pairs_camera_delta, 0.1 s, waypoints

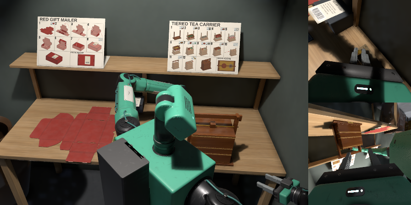R 464 331 1111, -61 -18 77, -77 36 -53, 55. L 72 -5 1824, -45 29 84, 77 -35 53, 13. Base. Camera 1868, 1 -84 -55

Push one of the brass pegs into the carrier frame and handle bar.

R: position x=+1 y=+0 z=-1 rotation rx=-0.5 ry=-0.1 rz=+0.1 | L: position x=+19 y=+7 z=-72 rotation rx=-1.9 ry=-3.7 rz=-6.3 grip=-5 | base forward=+0 left=+0 turn_left=+0.0
